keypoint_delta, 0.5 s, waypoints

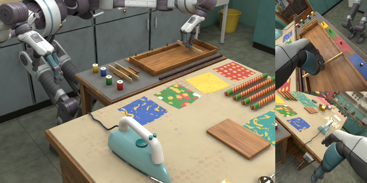R -356 620 1189, 0 100 0, 80 0 -60, 119, tips 21 -14 152, 30 130 154, 6 130 155. L 292 752 1795, 10 99 8, 80 -13 58, 0, tips 21 -47 152, 29 -67 154, 6 -67 155. Base. Camera 808, 0 51 86, 100 0 0

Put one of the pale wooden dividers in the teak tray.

R500500500 L500503500t502479491i500513494m500507496
